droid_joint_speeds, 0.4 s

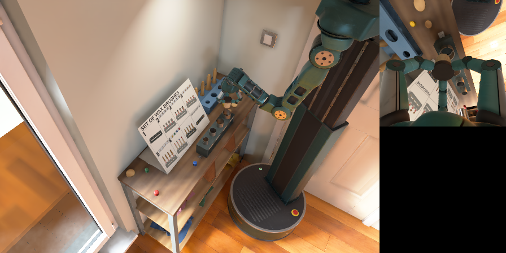R joints 53 6 114 -35 -96 -129, 236 -318 180, 0 -1 -100, 43 90 -1, 38, tips 0 -27 136, 24 14 136, -24 14 136. Torso joints 841. Base. Camera 914 521 1233, -30 -56 -77, -89 46 1

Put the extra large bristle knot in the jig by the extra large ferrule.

[-0.05, -0.07, -0.02, -0.01, 0.04, 0.10, 0.84, 0.000, 0.000, 0.000, 0.000, 0.000, 0.000, 0.000, 0.000, 0.000, 0.000, 0.000, 0.000, 0.000]
